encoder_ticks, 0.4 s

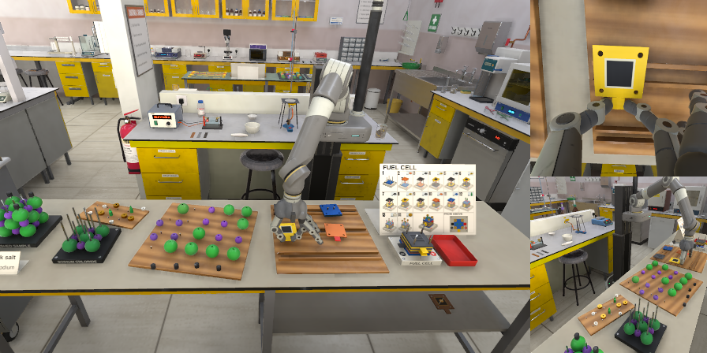R joints 16 58 -12 82 3 48 -138, 638 -257 35, 0 0 -100, -2 100 0, 17, tips 0 -22 176, 30 117 164, 0 18 178, -30 115 165. Torso joints 873. Base. Camera 1484 -381 775, -87 3 -49, 1 100 3
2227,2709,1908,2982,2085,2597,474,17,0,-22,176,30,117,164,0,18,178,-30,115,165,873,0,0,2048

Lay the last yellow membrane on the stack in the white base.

2224,2688,1906,2989,2075,2613,474,2,0,-16,174,30,104,172,0,10,175,-30,102,173,873,0,0,2048
